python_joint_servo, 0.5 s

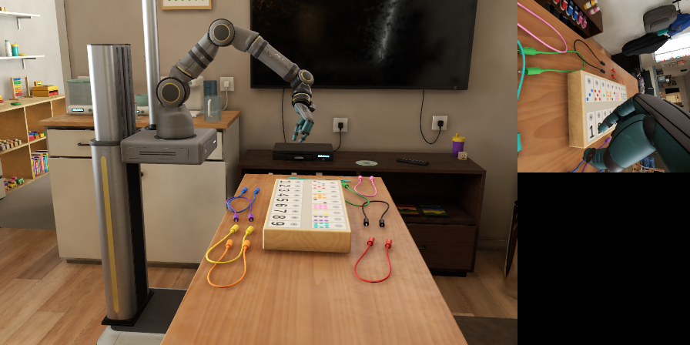R joints -4 35 -1 92 -49 66 79, 498 -101 161, -39 -23 -89, 52 -85 0, 16, tips 13 19 104, 13 59 105, 5 37 62. Torso joints 579. Base. Camera 531 -1648 465, -10 96 -26, 99 10 0
arm.servo_j([-0.072, 0.605, -0.022, 1.613, -0.857, 1.145, 1.376])
arm.gripper.move(0.016)
arm.move_thumb(0.013, 0.019, 0.104)
arm.move_index(0.013, 0.059, 0.105)
arm.move_middle(0.005, 0.037, 0.062)
torso.move(0.579)
base.move(0.000, 0.000, 0.000)

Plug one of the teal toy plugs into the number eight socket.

arm.move_index(0.012, 0.059, 0.105)
arm.move_middle(0.005, 0.037, 0.063)
base.move(0.010, 0.009, -0.004)
